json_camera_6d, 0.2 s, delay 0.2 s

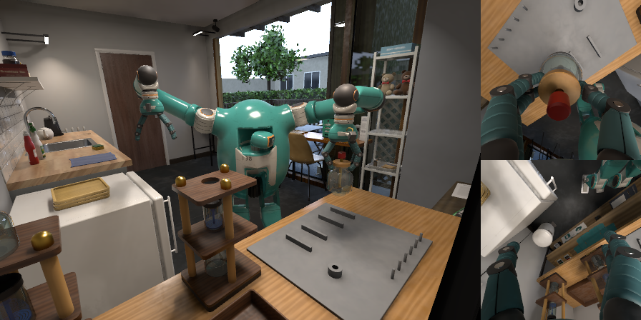R -345 -97 949, 4 96 28, 100 -5 3, 126, tips 0 -75 146, 12 74 147, -12 74 147. L 346 20 802, 5 96 27, -100 3 9, 46, tips 0 32 145, 12 -32 146, -12 -32 147. Base. Camera 1315, -5 -96 -28
{"right": {"position": [-0.345, -0.097, 0.949], "rotation": [-0.042, -0.280, 0.959, 0.998, -0.050, 0.030], "gripper": 0.126, "thumb": [0.000, -0.075, 0.146], "index": [0.012, 0.074, 0.147], "middle": [-0.012, 0.074, 0.147]}, "left": {"position": [0.346, 0.020, 0.802], "rotation": [-0.077, 0.273, -0.959, -0.996, 0.025, 0.087], "gripper": 0.046, "thumb": [0.000, 0.032, 0.145], "index": [0.012, -0.032, 0.146], "middle": [-0.012, -0.032, 0.147]}, "base": [0.000, 0.000, 0.000]}

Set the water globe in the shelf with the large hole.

{"right": {"position": [-0.345, -0.097, 0.949], "rotation": [-0.043, -0.280, 0.959, 0.998, -0.050, 0.030], "gripper": 0.126, "thumb": [0.000, -0.075, 0.146], "index": [0.012, 0.074, 0.147], "middle": [-0.012, 0.074, 0.147]}, "left": {"position": [0.271, -0.049, 0.798], "rotation": [0.294, 0.248, -0.923, -0.955, 0.120, -0.272], "gripper": 0.031, "thumb": [0.000, 0.014, 0.141], "index": [0.012, -0.019, 0.144], "middle": [-0.012, -0.018, 0.144]}, "base": [0.000, 0.000, 0.000]}
